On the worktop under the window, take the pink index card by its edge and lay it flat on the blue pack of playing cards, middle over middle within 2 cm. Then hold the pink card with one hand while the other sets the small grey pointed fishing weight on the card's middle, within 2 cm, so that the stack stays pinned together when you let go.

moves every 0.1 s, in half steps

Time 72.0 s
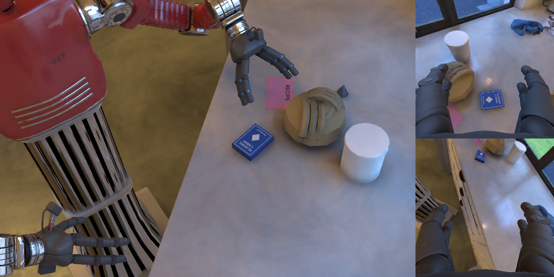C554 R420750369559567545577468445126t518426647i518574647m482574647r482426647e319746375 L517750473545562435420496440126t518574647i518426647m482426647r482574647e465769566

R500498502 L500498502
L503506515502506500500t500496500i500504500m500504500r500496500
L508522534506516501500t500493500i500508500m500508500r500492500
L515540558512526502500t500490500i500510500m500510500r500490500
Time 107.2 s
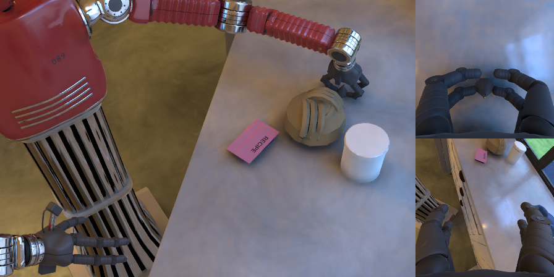C554 R420750369559567545577468445126t518426647i518574647m482574647r482426647e319747375 L579806517516596522583499444018t518521629i518487627m482478631r482522631e496745541

hold
hold
hold
hold
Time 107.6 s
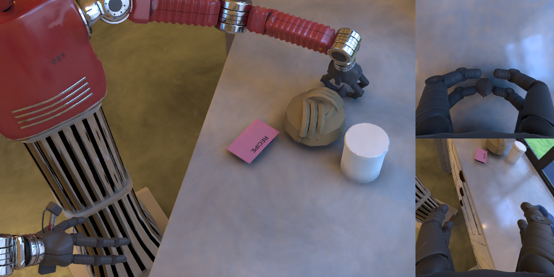C554 R420750369559567545577468445126t518426647i518574647m482574647r482426647e319747375 L579806517516596522583499444018t518521629i518487627m482478631r482522631e496745541

hold
hold
hold
hold
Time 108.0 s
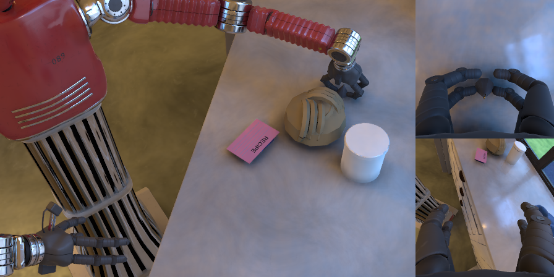C554 R420750369559567545577468445126t518426647i518574647m482574647r482426647e319747375 L579806517516596522583499444018t518521629i518487627m482478631r482522631e496745541

hold
hold
hold
hold
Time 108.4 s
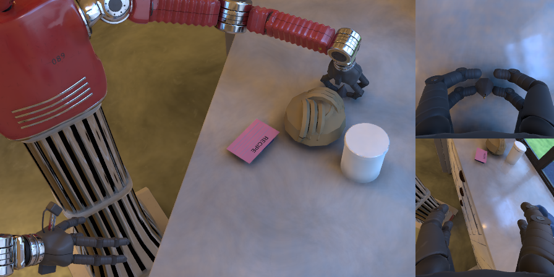C554 R420750369559567545577468445126t518426647i518574647m482574647r482426647e319747375 L579806517516596522583499444018t518521629i518487627m482478631r482522631e496745541

hold
hold
hold
hold
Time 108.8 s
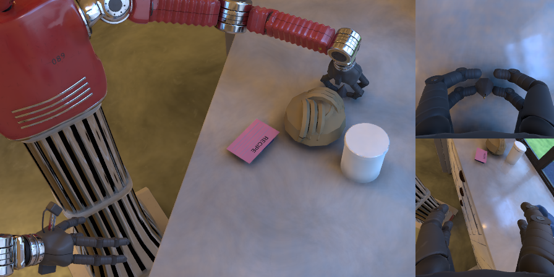C554 R420750369559567545577468445126t518426647i518574647m482574647r482426647e319747375 L579806517516596522583499444018t518521629i518487627m482478631r482522631e496745541

hold
hold
hold
hold
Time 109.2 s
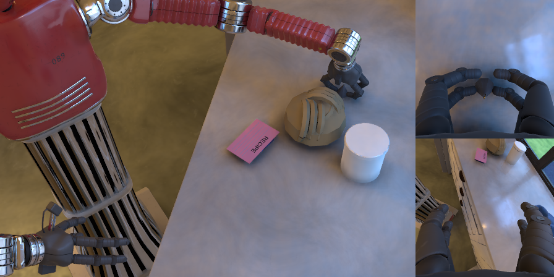C554 R420750369559567545577468445126t518426647i518574647m482574647r482426647e319747375 L579806517516596522583499444018t518521629i518487627m482478631r482522631e496745541

hold
hold
hold
L497498504
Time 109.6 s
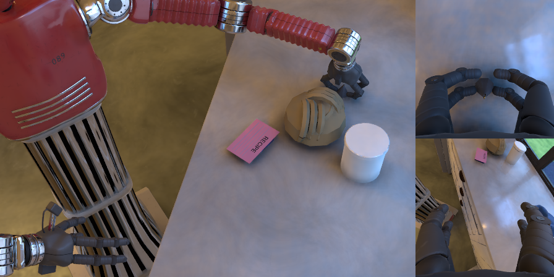C554 R420750369559567545577468445126t518426647i518574647m482574647r482426647e319747375 L579806517516596522583499444018t518521629i518487627m482478631r482522631e496745541

L485498513
L471498525
L463498533500502500500
L458500535
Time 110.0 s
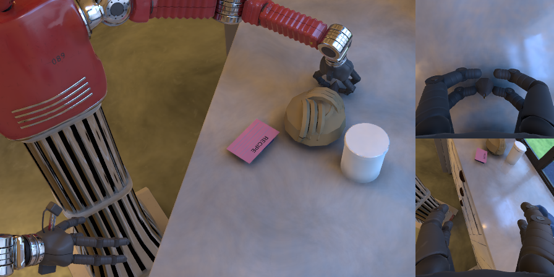C554 R420750369559567545577468445126t518426647i518574647m482574647r482426647e319747375 L573806523516596522582499443018t518521629i518487627m482478631r482522631e494743550

L455500534500502502500e476494558
L452500535e468504557
L451500539e467506555
L449500543e460510555
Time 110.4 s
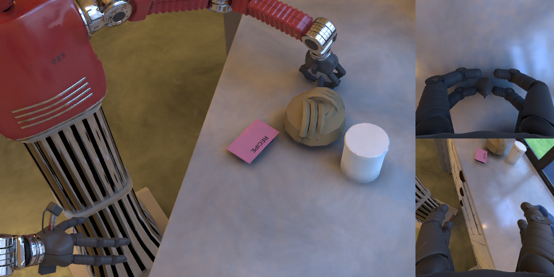C554 R420750369559567545577468445126t518426647i518574647m482574647r482426647e319747375 L562806530516596522582499443018t518521629i518487627m482479630r482521631e487742564

L444502546502502500500e453518554
L441502550e447526551
L441502550502502502500
L442502548
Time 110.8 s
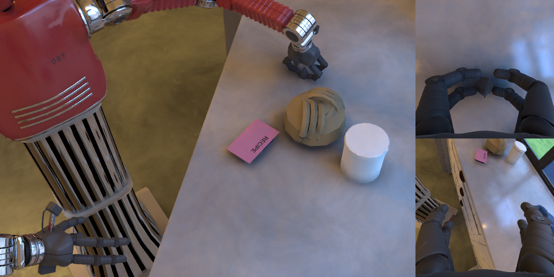C554 R420750369559567545577468445126t518426647i518574647m482574647r482426647e319746375 L550806540516596522581500441018t518521629i518487627m482479630r482521631e476747575

L439502549
L441502550500500500500
L439502549
L439502549502496500500
